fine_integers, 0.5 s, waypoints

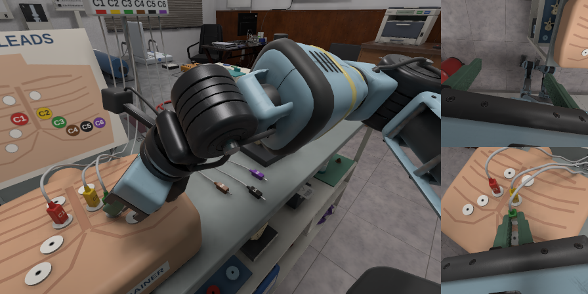R 486 -30 104, 44 54 -71, 78 -63 1, 12. L 410 335 287, 0 0 -100, 0 -100 0, 110. Base. Head -32 33. Camera 230 -48 337, 70 -45 -55, -54 -84 0
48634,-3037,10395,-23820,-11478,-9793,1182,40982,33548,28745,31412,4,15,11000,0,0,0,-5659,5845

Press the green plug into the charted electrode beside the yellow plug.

48632,-3048,10395,-23819,-11473,-9796,2382,40992,33565,28707,31411,4,9,11000,-10,-13,0,-5651,5845
